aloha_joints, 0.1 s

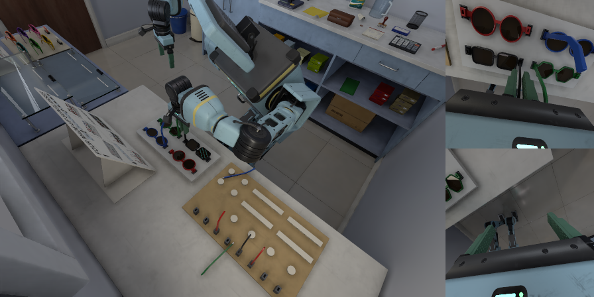R joints 22 132 39 117 134 -86 46, 401 -278 204, 0 0 -100, 0 -100 0, 110. L joints 144 25 -90 101 -72 94 94, 485 76 102, -2 0 -100, 29 -96 0, 12. Torso joints 252. Base. Camera 702 662 793, -35 -49 -80, -85 52 6
[2.511, 0.445, -1.579, 1.770, -1.260, 1.636, 1.633, 0.11, 0.382, 2.309, 0.686, 2.049, 2.346, -1.501, 0.805, 1.00, 0.252, 0.000, 0.000, 0.000]

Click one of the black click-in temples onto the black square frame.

[2.509, 0.446, -1.578, 1.773, -1.259, 1.634, 1.633, 0.22, 0.382, 2.309, 0.686, 2.050, 2.346, -1.501, 0.805, 1.00, 0.252, 0.000, 0.000, 0.000]
